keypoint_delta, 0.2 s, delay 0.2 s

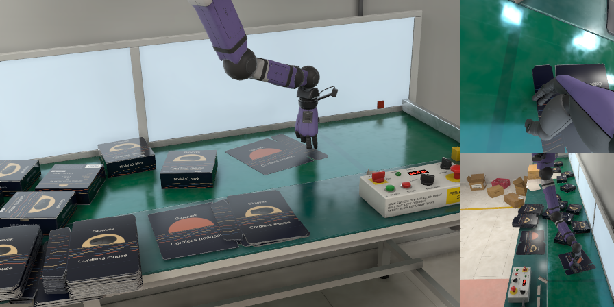R 255 794 1986, 15 80 59, -19 60 -77, 39, tips 15 20 122, 24 74 123, 6 74 123, -9 31 79, -18 32 70. Base. Camera 822, -2 39 92, 100 5 0

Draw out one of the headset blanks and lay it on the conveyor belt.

R483502466500497502498502495t500501500i500504499m500503501r500500499l500500501 B500500500
